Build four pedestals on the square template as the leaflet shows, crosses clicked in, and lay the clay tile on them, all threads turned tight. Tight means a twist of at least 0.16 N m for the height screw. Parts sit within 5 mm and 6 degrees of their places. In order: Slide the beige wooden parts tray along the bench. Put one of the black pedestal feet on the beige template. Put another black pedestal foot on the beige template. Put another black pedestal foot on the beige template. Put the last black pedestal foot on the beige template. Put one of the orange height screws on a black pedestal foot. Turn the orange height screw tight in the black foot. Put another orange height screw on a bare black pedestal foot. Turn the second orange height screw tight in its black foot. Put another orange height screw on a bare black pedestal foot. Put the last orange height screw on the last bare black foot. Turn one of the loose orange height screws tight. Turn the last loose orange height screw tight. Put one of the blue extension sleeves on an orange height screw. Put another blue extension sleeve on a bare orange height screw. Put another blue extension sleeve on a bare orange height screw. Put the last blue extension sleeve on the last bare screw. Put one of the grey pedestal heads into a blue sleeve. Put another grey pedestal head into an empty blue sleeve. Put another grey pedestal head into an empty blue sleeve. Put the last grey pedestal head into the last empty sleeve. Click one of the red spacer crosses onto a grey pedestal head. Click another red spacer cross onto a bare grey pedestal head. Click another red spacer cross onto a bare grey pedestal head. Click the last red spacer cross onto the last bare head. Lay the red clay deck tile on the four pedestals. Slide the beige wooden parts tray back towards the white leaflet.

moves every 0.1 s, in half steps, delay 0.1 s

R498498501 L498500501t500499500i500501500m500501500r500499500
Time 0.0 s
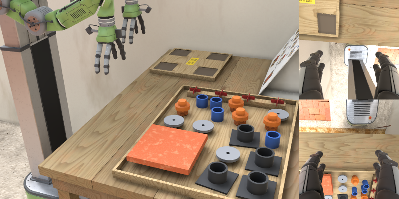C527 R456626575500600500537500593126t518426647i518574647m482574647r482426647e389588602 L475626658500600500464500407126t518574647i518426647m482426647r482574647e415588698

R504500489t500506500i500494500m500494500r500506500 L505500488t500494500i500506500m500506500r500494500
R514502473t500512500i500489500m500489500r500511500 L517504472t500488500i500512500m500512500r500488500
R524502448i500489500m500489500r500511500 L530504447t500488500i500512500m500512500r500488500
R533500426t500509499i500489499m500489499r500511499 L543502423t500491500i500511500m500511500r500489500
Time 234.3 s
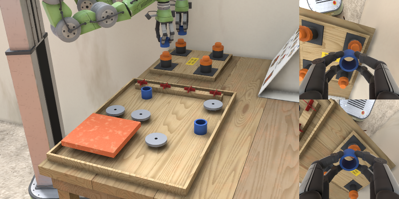C527 R511636672500600499465501594025t518480646i518521646m482520646r482480646e445593633 L535636718500600500519500598024t519519646i518480646m482479646r482520646e460591710

Ri503478491m503479492r503521492
Ri503478491m503479491r503521492
Ri503478491m503479491r503521492
Ri503478491m503479492r503521492
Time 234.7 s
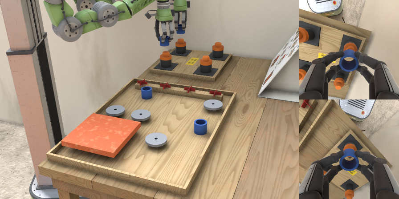C527 R511636674500600500463501593025t518480646i518521646m482520646r482480646e446593636 L534636720500600500517500599024t519519646i518480646m482479646r482520646e458591713

Ri503478491m503479492r503521492
Ri503478491m503479492r503521492 L496498502
Ri503478491m503479492r503521492
Ri503478491m503479492r503521492
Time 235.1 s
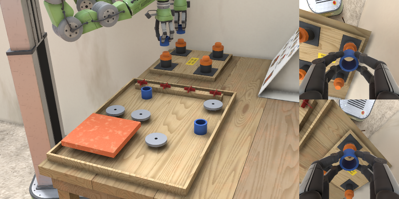C527 R511636675500600499463501593025t518480646i518521646m482520646r482480646e447593636 L534636721500600500517500599024t519519646i518480646m482479646r482520646e458591713

Ri503478491m503479492r503521492
Ri503478491m503479492r503521492
R498502501i503478491m503479492r503521492 L496502502
R498514505i503478491m503479492r503521492 L495514509
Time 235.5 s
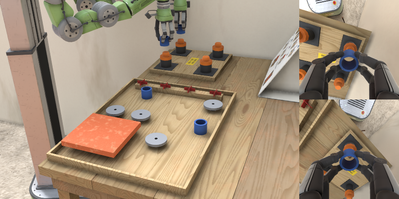C527 R511636674500600499463501593025t518480646i518521646m482520646r482480646e447593636 L534636721500600500517500599024t519519646i518480646m482479646r482520646e458591713

R499526507i503478491m503479492r503521492 L495526512500498500500
R500532504i503478491m503479492r503521492 L497532508t499485494i501523491m501523491r501478491
R500528500i503478491m503479492r503521492 L496528502i501523491m501523491r501478491
R497516499i503478491m503479492r503521492 L496516497i501523491m501523491r501478491
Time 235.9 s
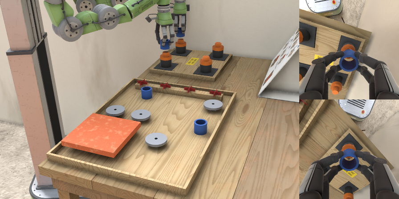C527 R511642676500600499463501593025t518480646i518521646m482520646r482480646e447596637 L534642723500600500516500599024t519519646i518480646m482479646r482520646e458594714

R496504497i503478491m503479492r503521492 Li501523491m501523491r501478491
Ri503478491m503479492r503521492 Li501523491m501523491r501478491
R498498496i503478491m503479492r503521492 Li501523491m501523491r501478491
Ri503478491m503479492r503521492 Li501523491m501523491r501478491
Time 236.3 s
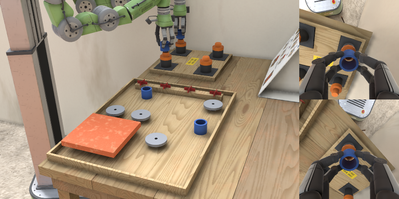C527 R511643676500600499463501593025t518480646i518521646m482520646r482480646e447598637 L533643723500600500516500599024t519519646i518480646m482479646r482520646e458596714

R499498498500498500500i503478491m503479492r503521492 Li501523491m501523491r501478491
Ri503478491m503479492r503521492 Li501523491m501523491r501478491
Ri503478491m503479492r503521492 Li501523491m501523491r501478491
Ri503478491m503479492r503521492 Li501523491m501523491r501478491
Ri503478491m503479492r503521492 Li501523490m501523490r501478491
R498500496i503478491m503479492r503521492 Li501523490m501523490r501478491
R500506496i503478491m503479492r503521492 L500502496i501523491m501523491r501478491
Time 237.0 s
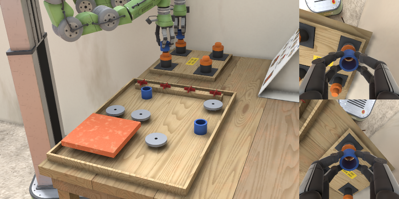C527 R511643676500600499463501593025t518480646i518521646m482520646r482480646e447598637 L533643723500600500516500599024t519519646i518480646m482479646r482520646e458596714

R502510495i503478491m503479492r503521492 L499506494i501523491m501523491r501477491
R501508497i503478491m503479492r503521492 L500506496i501523491m501523491r501477491
R499506498i503478491m503479492r503521492 L498506496i501523491m501523491r501477491
R497510499i503478491m503479492r503521492 L497510499i501523491m501523491r501477491
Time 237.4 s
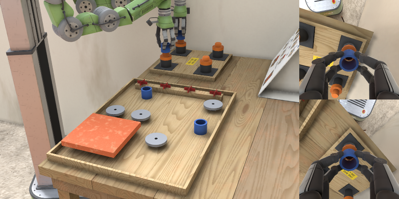C527 R512645675500600499463501593025t518480646i518521646m482520646r482480646e447599637 L534645722500600500516500599024t519519646i518480646m482479646r482520646e458596714

R496516497i503478491m503479492r503521492 L497516499i502523491m502523491r502477491
R496520497i503478491m503479492r503521492 L497518499i502523491m502523491r502477491
R497518499i503478491m503479492r503521492 L496516497i502523491m502523491r502477491
R497514499i503478491m503479492r503521492 L497514499i502523491m502523491r502477491
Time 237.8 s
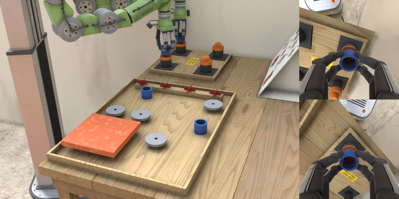C527 R512649675500600499463501593025t518480646i518521646m482520646r482480646e447601636 L534648722500600500516500599024t519519646i518480646m482479646r482520646e458598714

R499510498i503478491m503479492r503521492 L499508498i502523491m502523491r502477491
Ri503478491m503479491r503521492 Li502523491m502523491r502477491
Ri503478491m503479491r503521492 L496500497i502523491m502523491r502477491
R496500497i503478491m503479492r503521492 Li502523491m502523491r502477491
Ri503478491m503479492r503521492 Li502523491m502523491r502477491
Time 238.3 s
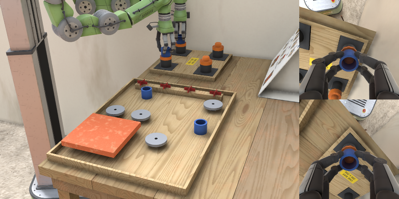C527 R512650675500600499463501593025t518480646i518521645m482520646r482480646e447602636 L534650722500600500516500599024t519519646i518480646m482479646r482520646e457600714

Ri503478491m503479492r503521492 Li502523491m502523491r502477491
Ri503478491m503479492r503521492 Li502523491m502523491r502477491
Ri503478491m503479492r503521492 Li502523491m502523491r502477491
Ri503478491m503479492r503521492 Li502523491m502523491r502477491
Ri503478491m503479492r503521492 Li502523491m502523491r502477491
Ri503478491m503479492r503521492 Li502523491m502523491r502477491
Rt499510496i502485495m502486495r502514495 Lt499490497i501515495m501515495r501485495
R497498499t500502499i501496499m501496499r501503499 Lt500498499i500504499m500504499r500496499
Rt500499500i500501500m500501500r500499500 L499496498t500501500i500499500m500499500r500501500
Rt500499500i500501500m500501500r500499500 Lt500501500i500499500m500499500r500501500
Rt500499500i500502500m500502500r500499500 L497498499t500501500i500498500m500498500r500501500
R498498496t500498500i500502500m500502500r500498500 Lt500502500i500498500m500498500r500502500
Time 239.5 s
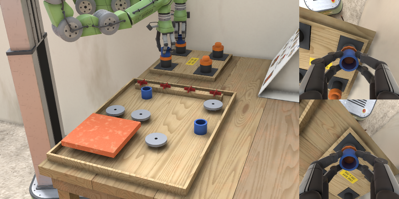C527 R512650675500600499463501593030t519478646i518523646m482522646r482478646e447602636 L534650722500600500516500599028t519522646i518478646m482477646r482522646e458599714

R498496496t500493500i500507500m500508500r500492500 L497496499t500508500i500493500m500493500r500507500
R499494498t500489500i500511500m500511500r500489500 L497494499t500512500i500489500m500489500r500511500
R497488499t500492500m500510500 L499488498t500509500i500491500m500491500
R497472499i500504500m500505500r500495500 L496472497i500495500m500496500r500505500
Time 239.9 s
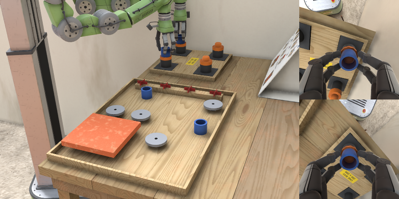C527 R512650675500600499463501593045t519469646i518530646m482530646r482470646e447602636 L534650722500600500516500599045t519531646i518470646m482470646r482530646e457599714

R497458499i500500501 L496456497i500499500
R497450499 L496450497
R500456491500502500500t500500501 L498456492500502500500
R514472473500506500500 L502474477500506500500
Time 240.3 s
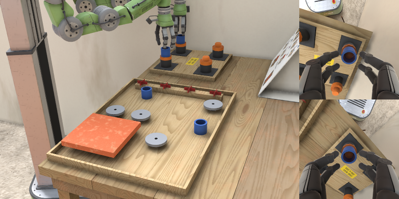C527 R512641675500600500463501593049t519467646i518533647m482533646r482467646e447598637 L534641722500600500516500599050t519533646i518467646m482467646r482533646e458596714

R526490449500512500500 L503492456500512500500
R540498423500520500500 L504498431500520500500
R547500401500524500500 L506498412500524500500
R550498384500528500500 L503498401500528500500
